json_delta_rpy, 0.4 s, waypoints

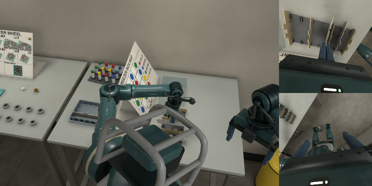R 328 -128 447, 0 0 -100, 0 -100 0, 110. L 505 292 94, 1 0 -100, -82 -57 -1, 1. Base. Camera -228 -261 1122, 50 54 -68, 72 -69 -2

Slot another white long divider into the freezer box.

{"right": {"position": {"x": -0.2, "y": 0.1, "z": 0.1}}, "left": {"position": {"x": -85.0, "y": -31.4, "z": 3.4}, "rotation": {"roll": 0.6, "pitch": 0.5, "yaw": -0.5}, "grip": 0.00}, "base": {"forward": -0.5, "left": 0.3, "turn_left": 0.0}}
